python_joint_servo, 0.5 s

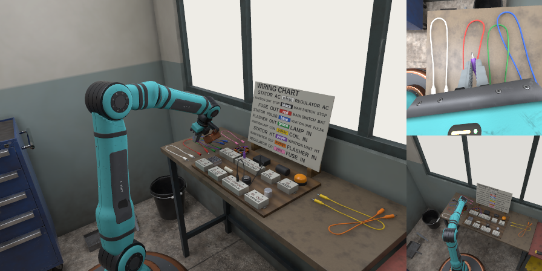R joints 14 4 110 34 67 81, 692 -44 51, 17 49 -86, 94 -33 0, 9. Base. Camera -547 -692 658, 83 40 -39, 40 -91 -10
arm.servo_j([0.252, 0.078, 1.916, 0.593, 1.168, 1.414])
arm.gripper.move(0.009)
base.move(0.000, 0.000, 0.000)

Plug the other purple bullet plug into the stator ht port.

arm.gripper.move(0.000)
